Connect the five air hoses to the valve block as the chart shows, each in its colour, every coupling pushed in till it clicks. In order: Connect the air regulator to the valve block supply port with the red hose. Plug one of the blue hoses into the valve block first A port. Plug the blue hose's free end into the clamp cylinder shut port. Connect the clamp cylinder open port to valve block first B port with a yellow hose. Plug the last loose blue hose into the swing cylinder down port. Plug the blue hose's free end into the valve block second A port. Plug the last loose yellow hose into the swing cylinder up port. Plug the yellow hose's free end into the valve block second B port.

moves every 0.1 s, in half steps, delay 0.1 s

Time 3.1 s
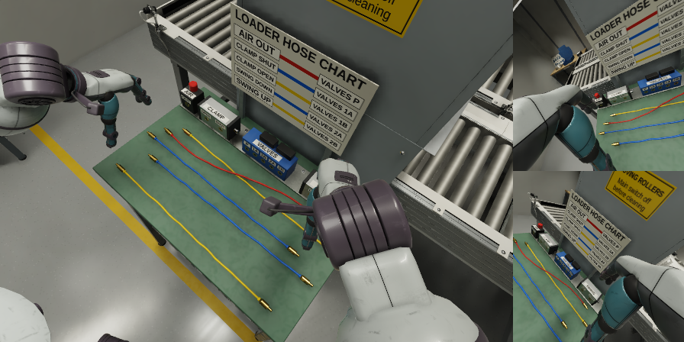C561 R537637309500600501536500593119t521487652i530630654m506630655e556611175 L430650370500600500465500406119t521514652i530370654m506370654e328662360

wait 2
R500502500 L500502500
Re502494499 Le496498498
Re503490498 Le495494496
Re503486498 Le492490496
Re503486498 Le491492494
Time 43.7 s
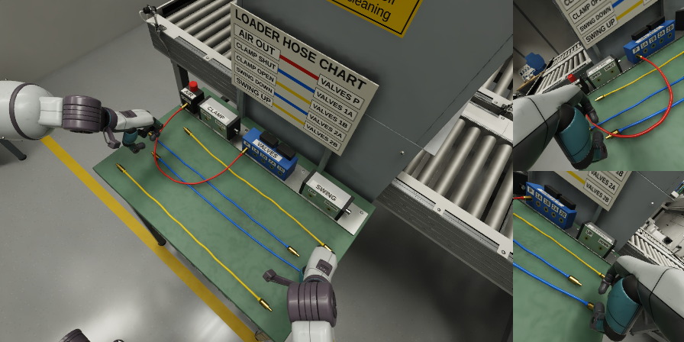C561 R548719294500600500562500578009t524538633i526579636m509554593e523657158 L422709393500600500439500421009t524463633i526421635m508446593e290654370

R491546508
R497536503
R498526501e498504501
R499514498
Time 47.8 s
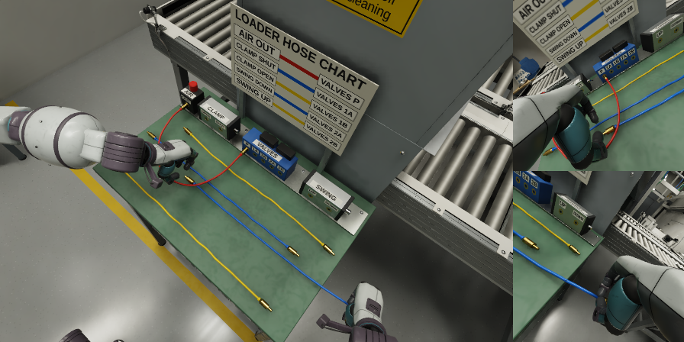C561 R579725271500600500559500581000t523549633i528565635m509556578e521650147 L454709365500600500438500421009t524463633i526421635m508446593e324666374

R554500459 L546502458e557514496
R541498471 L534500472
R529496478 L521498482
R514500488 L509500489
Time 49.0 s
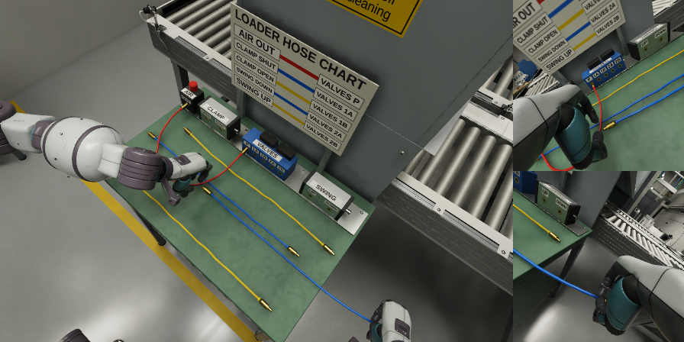C561 R591725262500600500559500581000t523548634i528565635m509556578e520648144 L464709356500600500438500421009t524463633i526421635m508446593e339669373

hold
hold
hold
hold
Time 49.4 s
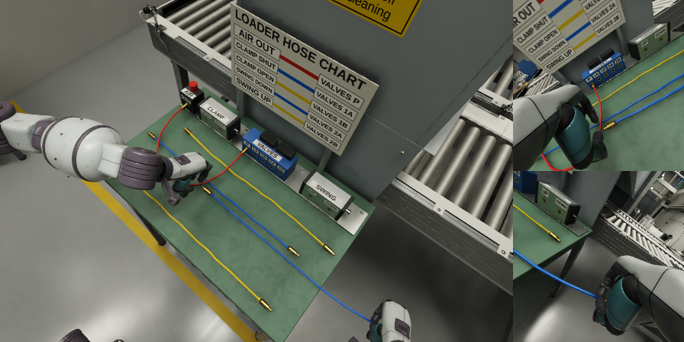C561 R591725262500600500559500580000t523548634i528565635m509556578e520648144 L464709356500600500438500421009t524463633i526421635m508446593e339669373

hold
hold
hold
hold
hold
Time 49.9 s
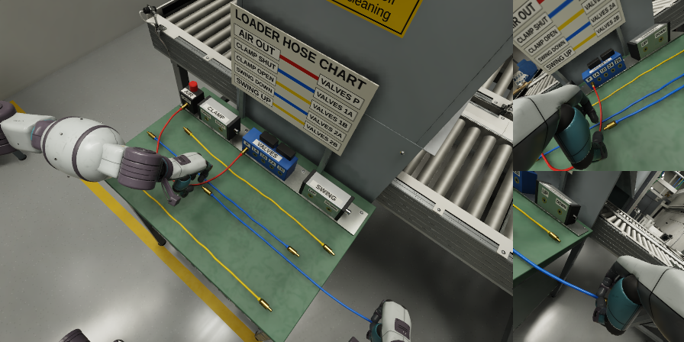C561 R591725262500600500559500580000t523548634i528565635m509556578e520648144 L464709356500600500438500421009t524463633i526421635m508446593e339669373

hold
hold
hold
hold
hold
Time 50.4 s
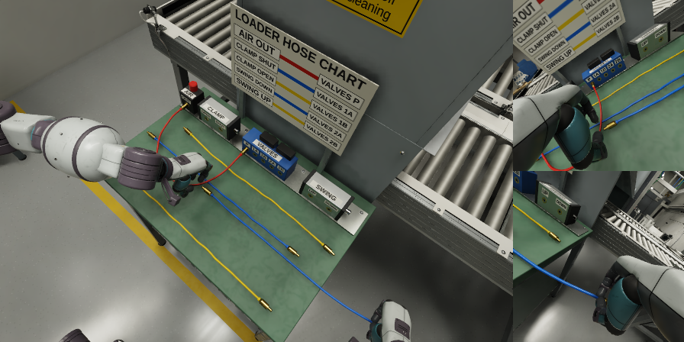C561 R591725262500600500559500580000t523548634i528565635m509556578e520648144 L464709356500600500438500421009t524463633i526421635m508446593e339669373

hold
hold
L520518499508500494500
L540534498514500488500
L546550495515500487500
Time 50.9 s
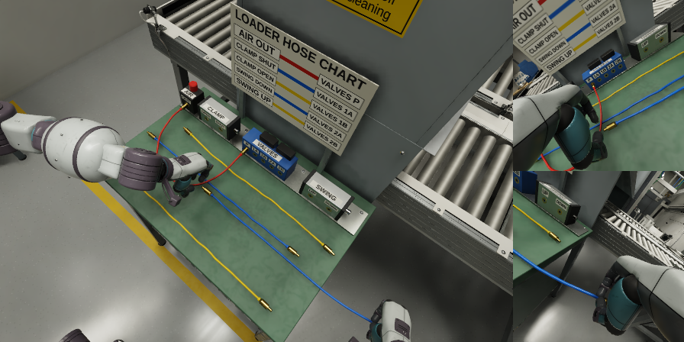C561 R591725262500600500559500581000t523548634i528565636m509556578e520648144 L466711357501600502438503421009t524463633i526421635m508446593e340670372

L541552496515500487500e518532484
L527554495511500491500e511528485
L513548500e504522489
L506538500
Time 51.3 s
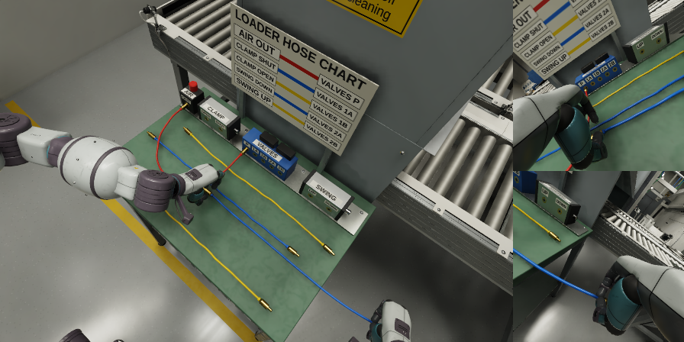C561 R591725262500600500559500580000t523548634i528565636m509556578e520648144 L474722356509599512439515422009t524463633i526421635m508446593e344677369

L503528500
L502514499
hold
hold
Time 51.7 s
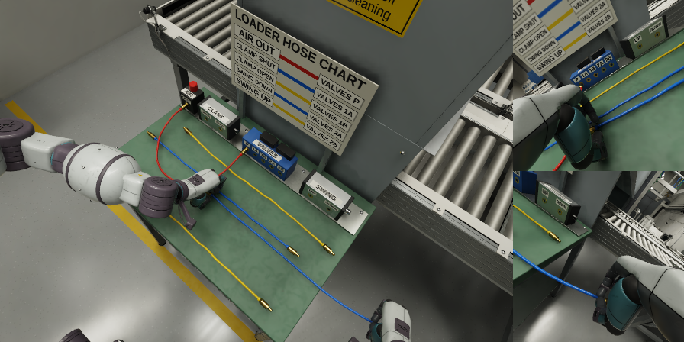C561 R591725262500600500559500581000t523548634i528565636m509556578e520648144 L475727356509599512439515422008t524462633i526421635m508446593e344680367

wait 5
Lt501501501i500501500
L501504502t501497501i501504500
Lt501496501i501505500
L501506502i500505500
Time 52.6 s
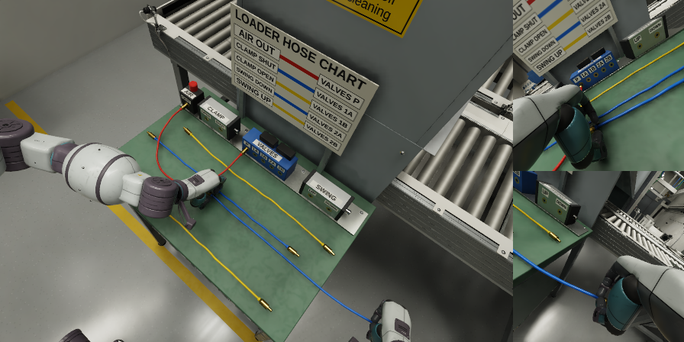C561 R591725262500600500559500581000t523548634i528566636m509556578e520648144 L475727356510599512439515422005t524461633i527423636m508446593e344680367

L503506503t500497500i500505500
Li501505500
Lt500498501i501505500
Lt500498501i501505500
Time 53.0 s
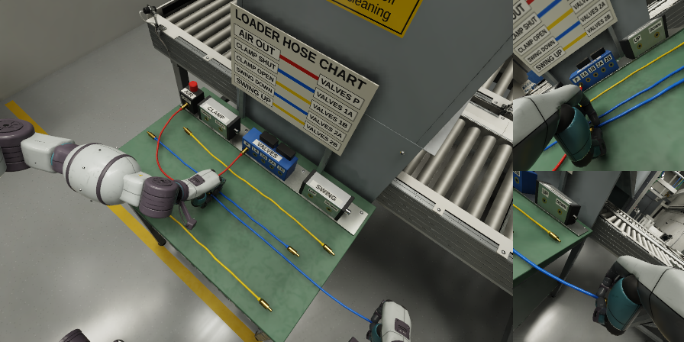C561 R591725262500600500559500580000t523548634i528566636m509556578e520648144 L476728356510599512439515422000t524457632i527430636m508446593e344680367

Lt500497501i500505500
Lt500500501i500505499
Lt500502500i501506498
R501498502 L500504503t500497499i501504498m500500499
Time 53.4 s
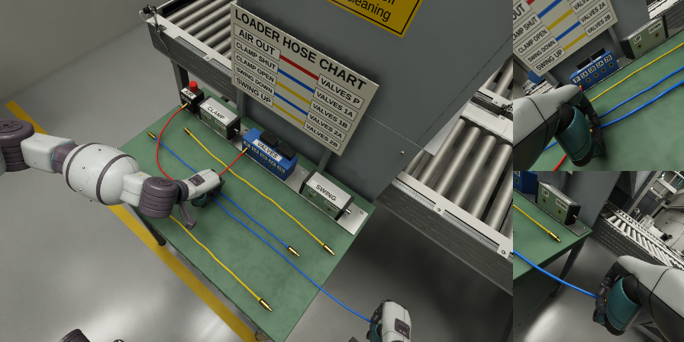C561 R591725262500600500559500580000t523548634i528566636m509556578e520648144 L476728356510599512439516422000t524456633i527433636m508446593e344680367

R500480503 L500490503t501489496i502510494m500500497
R492460506 L498474501500502500500t502482492i503516490m500501496
R474450525503494500500 L497456505502512499500t502482491i503516489m500500496e487470516
R452448543504486499500e504486505 L492450509503522500500t502487494i503512493m500500496e474458522
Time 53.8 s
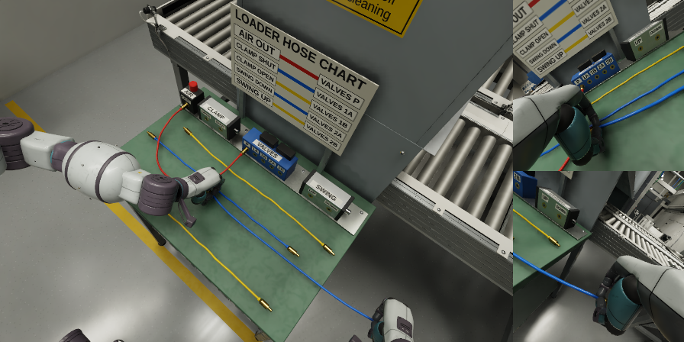C561 R590720263500600500559500581000t523548634i528566636m509556578e520647144 L476724357510599512438516423000t525452632i528437635m508446590e344679368

R438450557507478499500 L489452515501528502500t501491496i502508495m500500496
R435452563510472499500 L490458516501530502500m500500496
R432462565510468499500t503512494i502490494 L490462516501532502500t501489495i501511493m500500496
R435464566513466500500t503514493i502488493 L493464516501532502500t500487494m500500496
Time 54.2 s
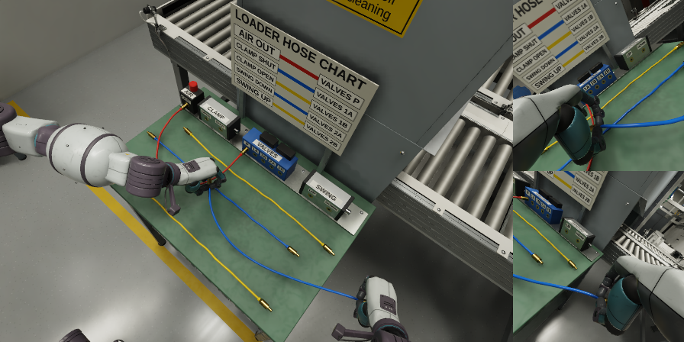C561 R578710274501600505546495588000t523548634i528566636m509556578e521646145 L474715359511599512425516436000t526452633i534438635m508446586e338671372

R436470564513464500500t504516491i503486491 L491468518501530502500t501485493i497513491m500500496
R441474563511464501500t503517490i501485490 L491470521501530502500t504483491i502517488m500500497e465458514
R444478563513466500500t502519489i499484489 L491474523501530502500t506481489i504519486m500499497e468458514
R445484562513466500500i502482488e508520538 L492476525500530500500e468462512
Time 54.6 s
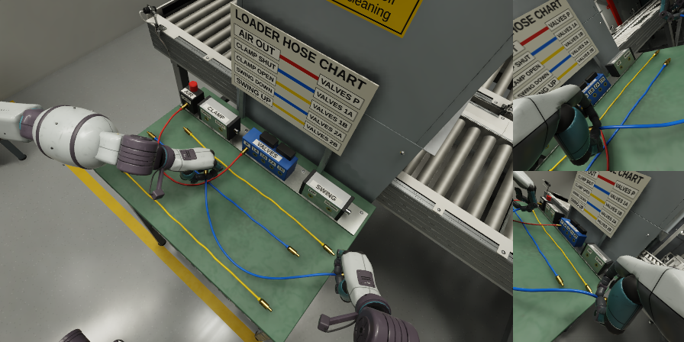C561 R563702291499599514519486597000t524550633i529565635m509556578e522649150 L472707364512599512411516458000t521452633i528435637m508446580e331662375

R445492562511466501500e509524542 L492480525500532500500m500498499
R448488562513466500500t504519489e507528549 L492476528501532502500
R446494564513464500500e506534553 L490484529501530502500
R448492562513464500500e505534556 L493484529501530502500
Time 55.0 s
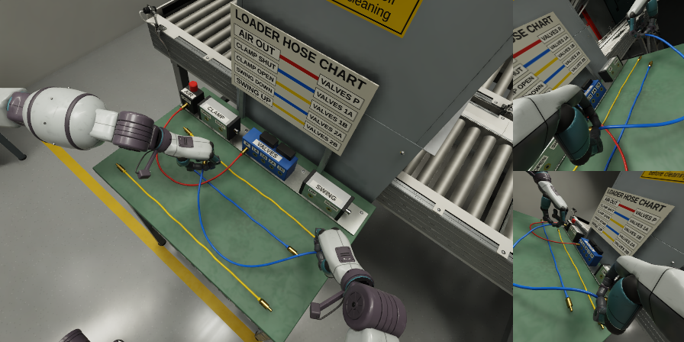C561 R551700305495597523493477597000t523550633i528565635m509556578e524654159 L470703369514599510403515481000t521452633i528435637m508444579e325654378

R446494564511466501500e505536561 L492488531501530502500
R445492565511466501500e502536567 L493484532501530502500
R445490568513466500500e501534572 L493486532501530502500
R443490569513466500500e498534578 L492490531500530500500
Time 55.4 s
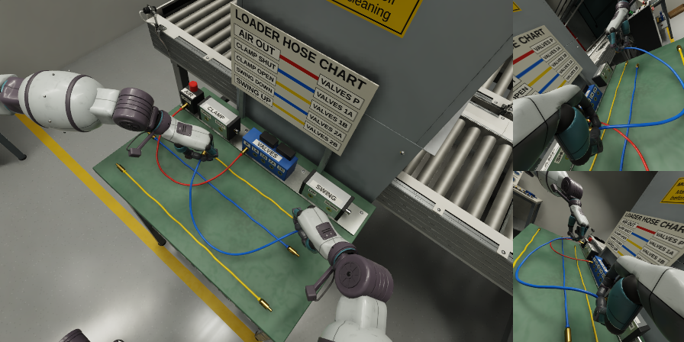C561 R539699319489595529468469590000t523550633i528565635m509556578e525661173 L469699375515599509401514503000t521452633i528435637m508444579e322648379

R439492573512466498500e497532586 L492492533500530503500
R437488577512466498500e494526592 L494488536501530502500
R435494578510468499500e492524596 L494494536501530502500
R435492581510472499500e489520596 L494496539501530502500
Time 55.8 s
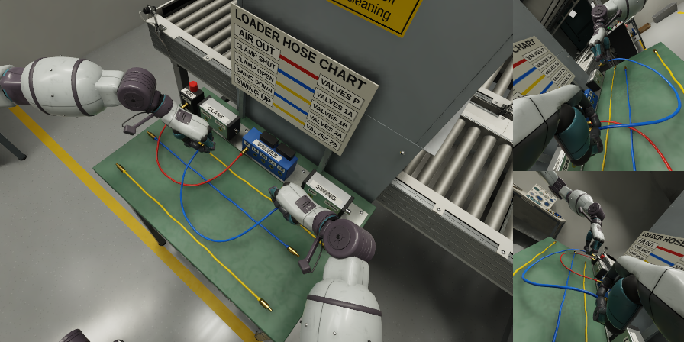C561 R526697336482592534447462575000t523550633i528565635m509556578e525668191 L467698383515599507404513526000t521453633i528435637m508444579e322646379

R436500583507482499500e485516591 L495500541501532502500
R438506584503490500500e482514584 L495504544503530503500
R442520583e481514579 L498514547503528503500
R446534582e477518575 L500530547501526502500
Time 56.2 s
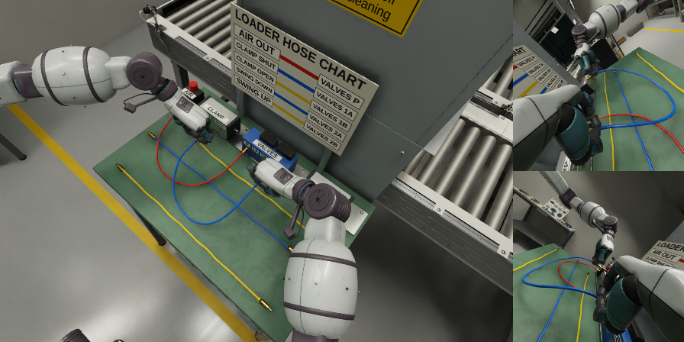C561 R513697352478591535438459567000t523550633i528565635m509556578e522672211 L466697390516599505411512545000t521453633i528435637m508444579e327647379

R455546580e473520570 L506544550501516502500
R464554578e469522568 L510558549
R473560567e468522561 L512562539
R483560554e469520550 L512556529
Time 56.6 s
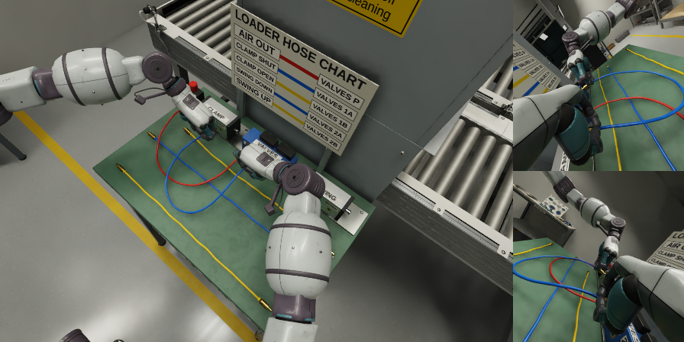C561 R502708371477591534438459566000t523550633i528565635m509556578e516676227 L468709402515599503418511556000t521452633i528435637m508444579e336652378

R497552537e476518536 L511542519
R504544523e481516524 L508536512
R506532513e488510513 L506528508t506482490i504518487
R505520506 L505516506t505486493i503515490m500500499
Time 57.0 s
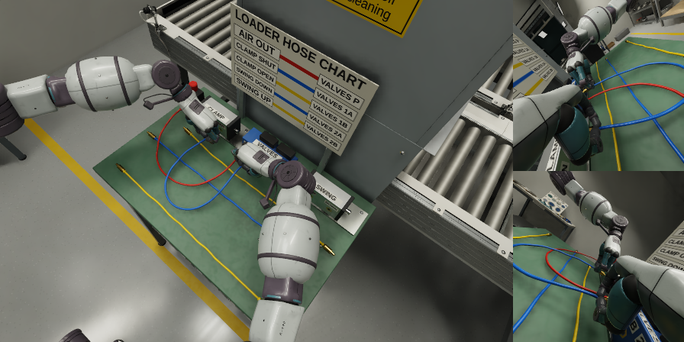C561 R501719379477591535438459567000t523550633i528566636m509556578e510680237 L470718406515599503418510556000t521452633i528435637m508444579e341657377

R504512502502500499500t504518489i504483489 L503508503502500499500t504490495i502511492m500500498
Rt503516491i503485491 Lt504491496i502510493m500500499
R500498500t503512493i502489493m500500499
Rt503509495i502491495
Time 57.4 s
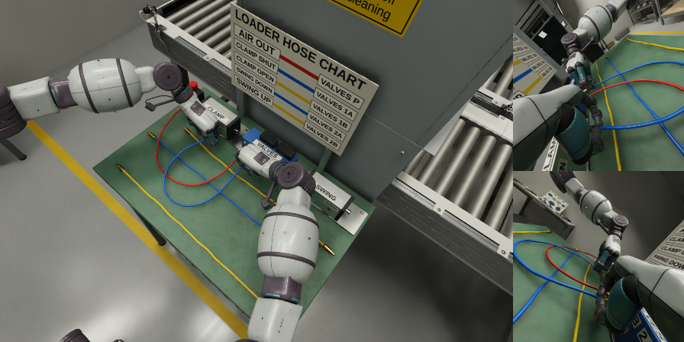C561 R502721380477591535437459566000t523550634i528566636m509556578e509681238 L470720407515599504418511556000t523452633i532436636m509444577e342658377

Lm500500501
Rm500500501 Lt504490495i500511493
Rt502510495
Lt504491495i501510493
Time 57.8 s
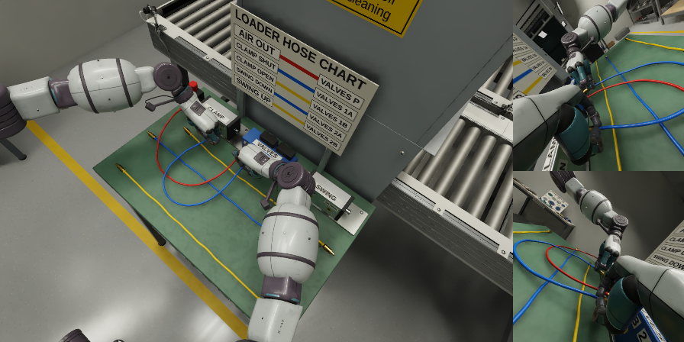C561 R502721380478591535437459566000t523549634i528566636m509556578e509681238 L470720407515599504418510556000t521453633i528435636m508444578e342658377

hold
hold
Lt502491496i497509494
hold
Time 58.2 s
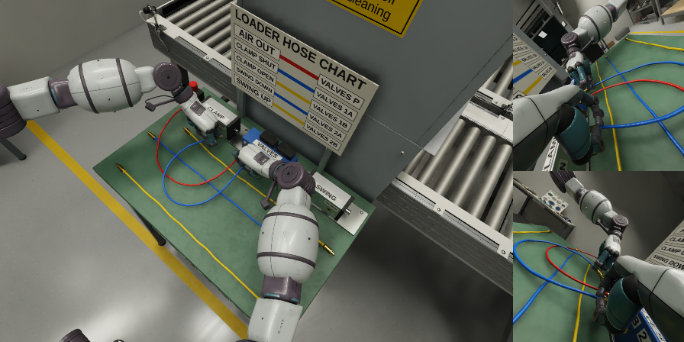C561 R502721379478591535437459566000t523549634i528566636m509556578e509681238 L470720407515599504418510556000t524452633i534437636m508444578e342658377

hold
hold
Li498510493
Lt503490495
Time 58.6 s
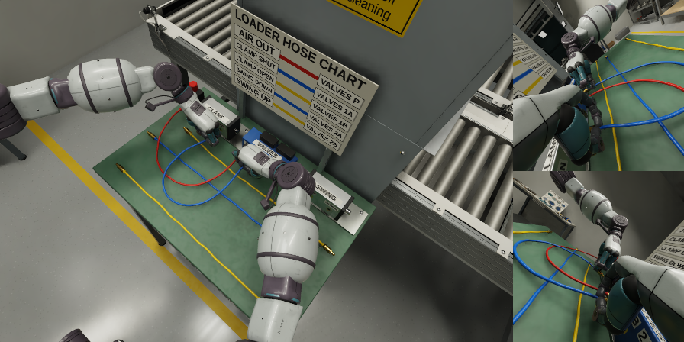C561 R502721380478591535437459566000t523549634i528566636m509556578e509681238 L470720407515599504418510556000t523452633i532436636m508444578e342658377

R503506500 Li498511493
R506512500 Lt503489495
R505512503
R507506505 Li499512492
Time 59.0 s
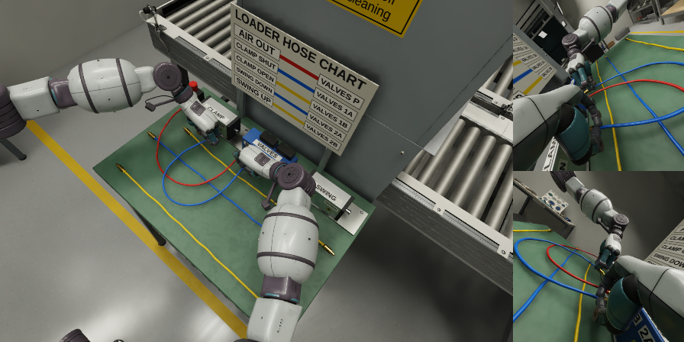C561 R503723380477591535437459566000t523549634i528566636m509556578e508681238 L470720407515599504418510556000t522452633i531436636m508444578e342658377

R505502503 Lt504488494
Li500513491
Lt505487494
hold
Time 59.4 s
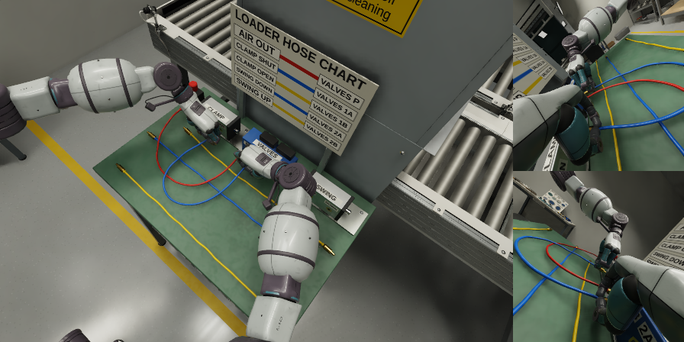C561 R504723380477591535437459566000t523549634i528566636m509556578e508681239 L470720407515599504418510556000t521452633i529435637m508444578e342658377

Lt505490495i502511492
Lt505491496i502511493
hold
hold
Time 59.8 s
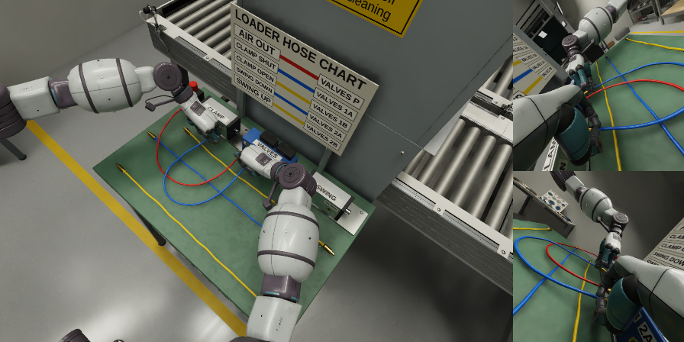C561 R504723380478591535437459566000t523549634i528566636m509556578e508681239 L470720407515599504418510556000t520453633i528435637m508444578e342658377

R501500502
R504500505
R504500507
R504500507
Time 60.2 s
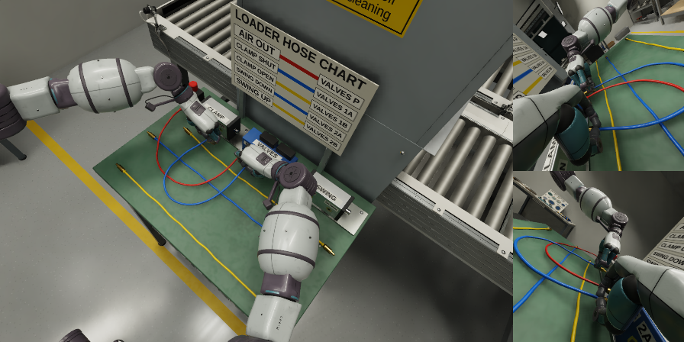C561 R504723381478591535437459566000t523549634i528566636m509556578e508681240 L470720407515599504418510556000t520453633i528435637m508444578e342658377

R504500505
R504500505
R505500506
R505500506t502512494i501489494
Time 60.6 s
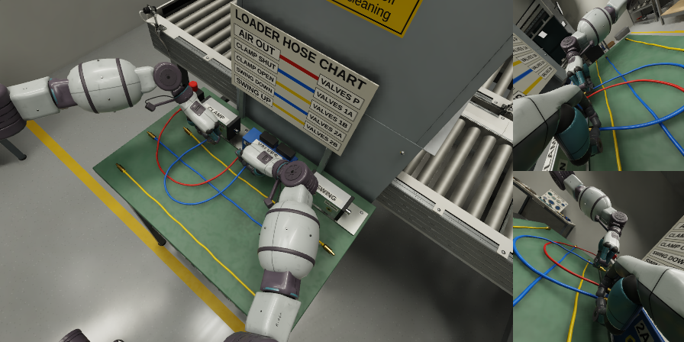C561 R505723382477591535437459566000t523549634i528566636m509556578e507681241 L470720407515599504418510556000t520453633i528435637m508444578e342658377

Rt503514492i502487492
Rt503516491i503486491
Rt504517490i504484490
Rt504519489i504483489
R505498503t504520488i504482488
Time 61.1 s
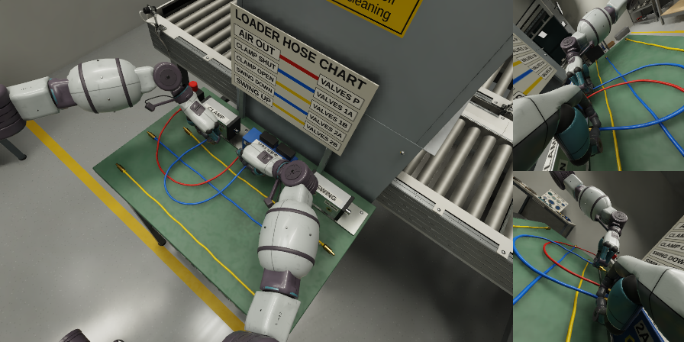C561 R505723382478591535437459566000t523549633i528565636m509556578e507681242 L470719407515599504418510556000t520453633i528435637m508444578e342658377

R505496506
R508494509
R508494509
R506494508
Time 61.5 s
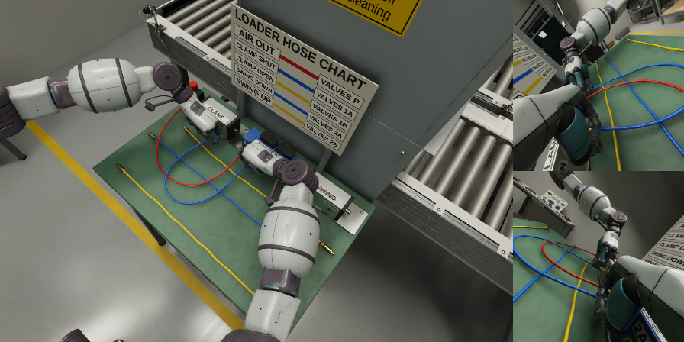C561 R505723383478591535437459566000t523549633i528565635m509556578e507680243 L470719407515599504418510556000t520453633i528435637m508444578e342658377

R506494508
hold
hold
hold
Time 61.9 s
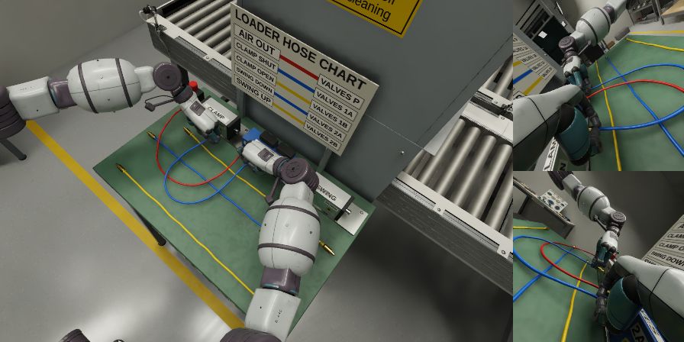C561 R505722383477591535437459566000t523549633i528565635m509556578e507680243 L470719407515599504418510556000t520453633i528435637m508444578e342658377

hold
R509498508
R512498514
R514498517
R518498519
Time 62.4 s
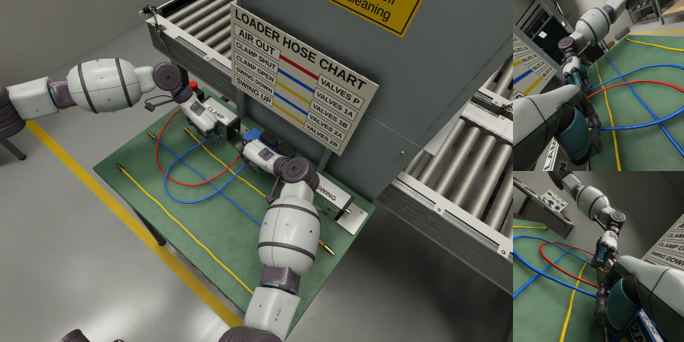C561 R506722384478591535437459566000t523549633i528565635m509556578e506680244 L470719406515599504418510556000t520453633i528435637m508444578e342658377

R514500517
hold
hold
hold
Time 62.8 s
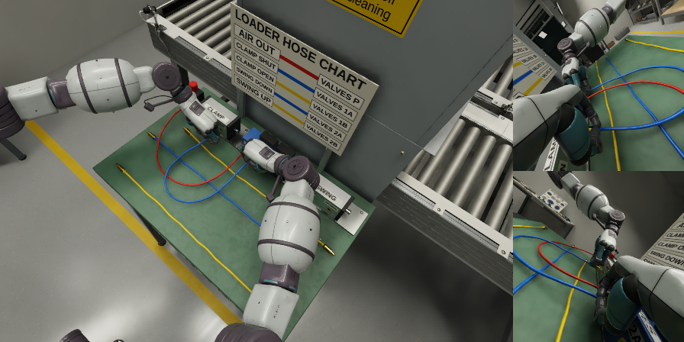C561 R506722385478591535437459566000t524548633i528564635m509556578e506679246 L470719406515599504418511556000t520453633i528435637m508444578e342658377

R511500507
R506500500
R503500500
R502500499
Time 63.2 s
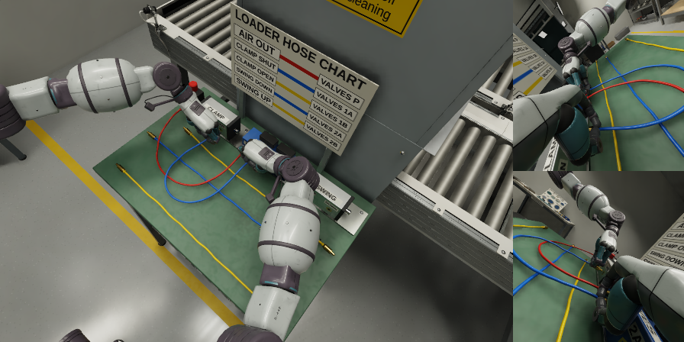C561 R506722384478591536437459566000t524549633i528564635m509556578e506679245 L470719407515599504418511556000t520453633i528435637m508444578e342658377

R500500497 L500500500
hold
hold
R502500499
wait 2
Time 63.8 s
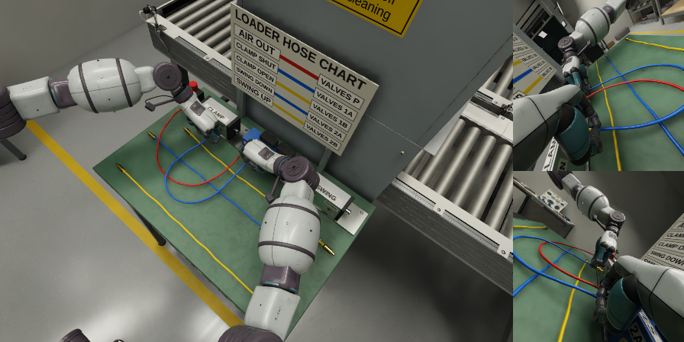C561 R506722384478591535437459566000t523549633i528565635m509556578e506680244 L470720407515599504418511556000t520453633i528435637m508444578e342658377

Rt503517490i503486491m500499501
R502500499t502506495i501497496m500499506
Rt501493500i499509499m500499510
Rt501488501i498513500m500502510
R502500499t501488502i498512501m500500508
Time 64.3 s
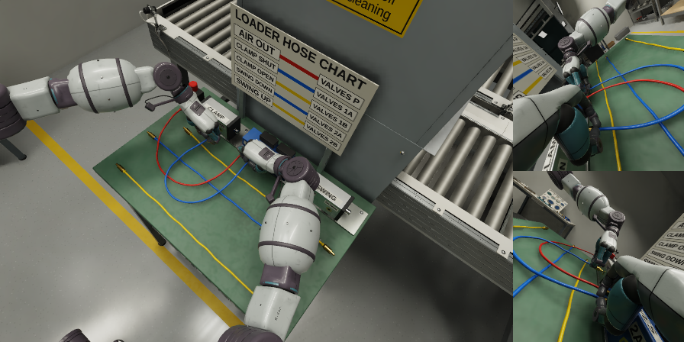C561 R506722384478591535437459566000t523548633i528568634m509555584e506680244 L470720407515599504418511556000t520453633i528435637m508444578e342658377

Rt500493500m500500503
Rt500498499i500502500m500499502
Rt500501499m500499502
Ri500499500
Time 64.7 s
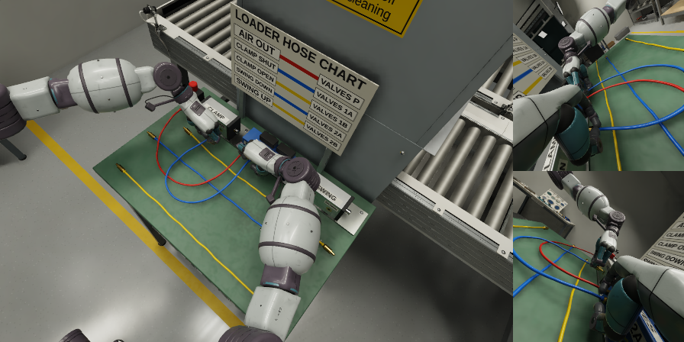C561 R506722384478591535437459566011t524537633i526580635m509555591e506680244 L470720407515599504418510556000t520453633i528435637m508444578e342658377

hold
hold
L490494488
L478490474500502503500
L466492460498510510500
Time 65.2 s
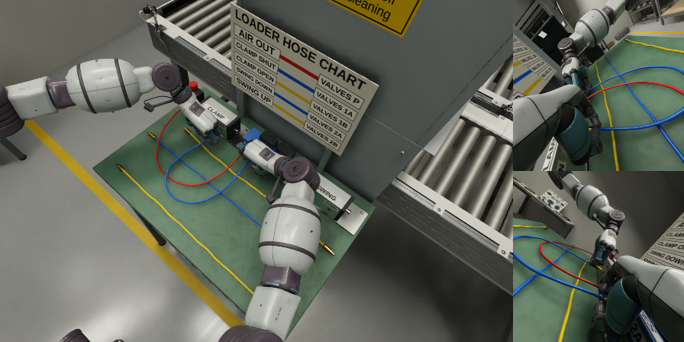C561 R506722384478591535437459566009t524538633i526579635m509554593e506680244 L470719406515599504418510556000t520453633i528435637m508444578e341658377

L460498450497518515500t506489495i503512492e485484504
L458508444497520518500t506487493i503514490e491484505
L460516447496518519500t506485492i503516489e494492502
L472532464496512514500t506483491i504517488e500506500
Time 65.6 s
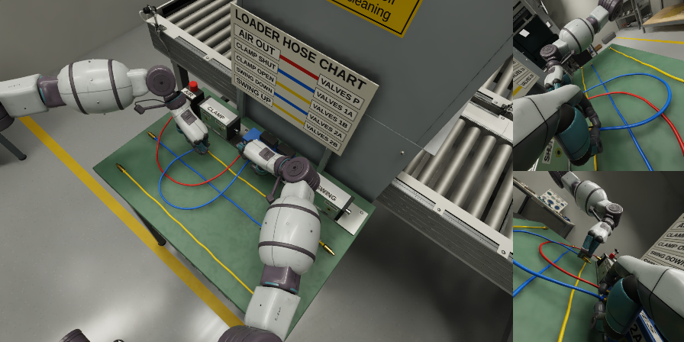C561 R506722384478591535437459566009t524538633i526579635m509554593e506680244 L460719394505600502424502565000t520453633i528435637m508444578e336655378

Re506494498 L486540483498506507500t507481490i504519486e502514496
L494538492t506482490e503516495
L500528497t506486493i503515490m500500499e505512496
Lt505490495i502511492
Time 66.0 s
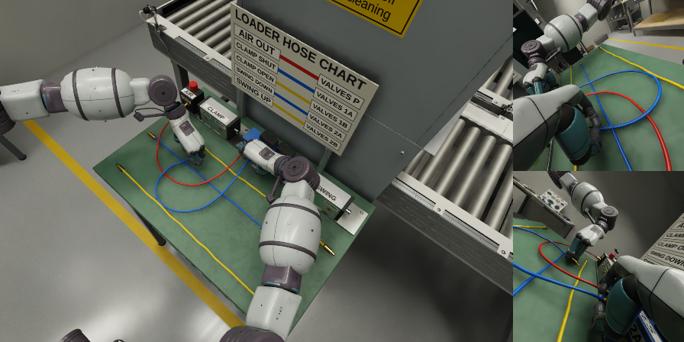C561 R506722384478591535437459566009t524538633i526579635m509554593e507679244 L457727390500600500427500568000t520453633i528436637m508444578e336657377

L500506500t505491496i502510493
Lt505490496i502511493m500500501
Lt505489495i501511492
Lt504490496i501510493m500501502
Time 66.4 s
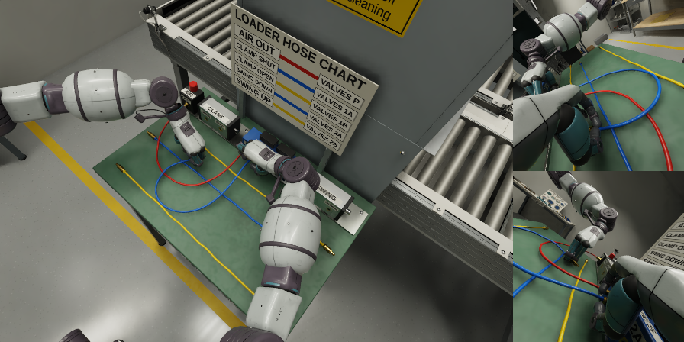C561 R506722384478591535437459566009t524538633i526579635m509554593e507679244 L457728390500600500427500568000t520453633i528436636m509444578e336658377

Lt505494497i501505495m500502504
Lt504503500i499494498m500501504
Lt503509501i498487499m500501507
Lt503510502i498486500m500500506
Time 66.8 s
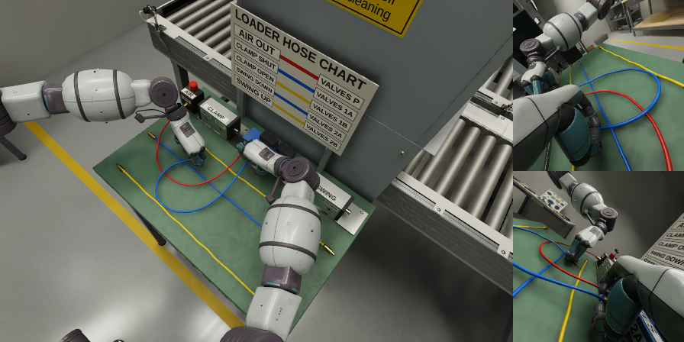C561 R506722384478591535437459566009t524538633i526579635m509554593e507679244 L457728390500600500427500568000t521454632i528433634m509445582e336658377

Lt503510502
Lt501503500m500500507
Lt501501500
hold
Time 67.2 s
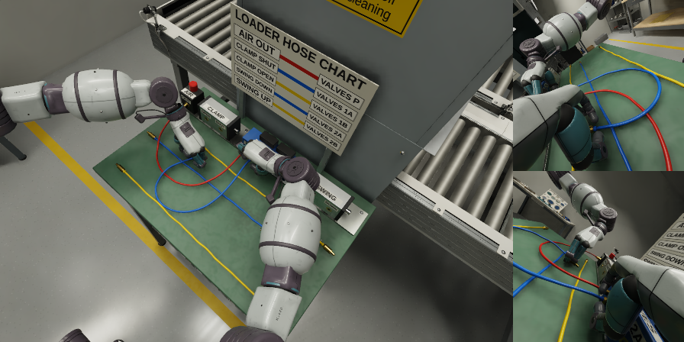C561 R506722384478591535437459566009t524538633i526579635m509554593e507679244 L457728390500600500427500568010t525463634i526421635m509446589e336658377

Lt500499500
hold
Li500500501
hold
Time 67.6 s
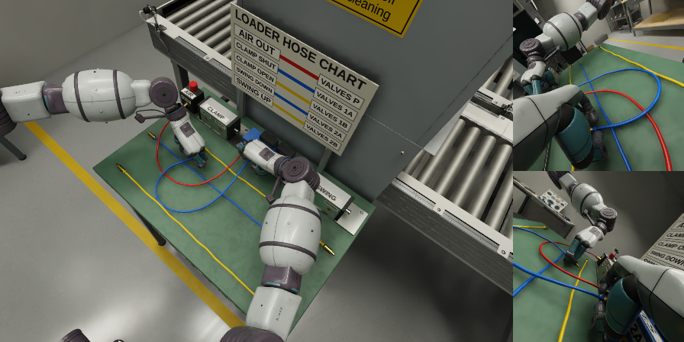C561 R506722384478591535437459566009t524538633i526579635m509554593e507679244 L457728390500600500427500568009t524462633i526421635m509446593e336658377

hold
hold
Lt499497500i500503500
L501502502t500496500i501505500
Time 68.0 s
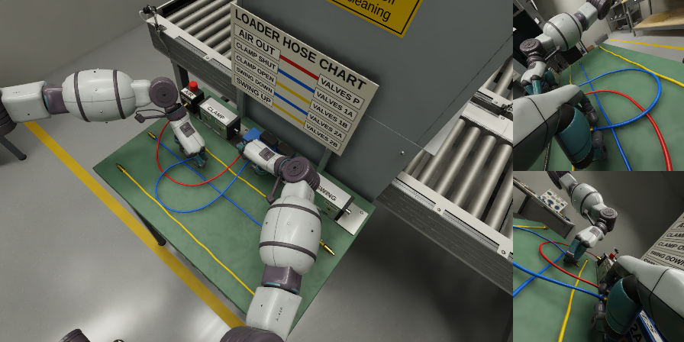C561 R506722384478591535437459566009t524538633i526579635m509554593e507679244 L457728390500600500427500568008t524462633i526421635m509446593e336658377

Lt500496500
L500502503t500497500i500505500
L501502504t500497499i500505500
Lt500497500
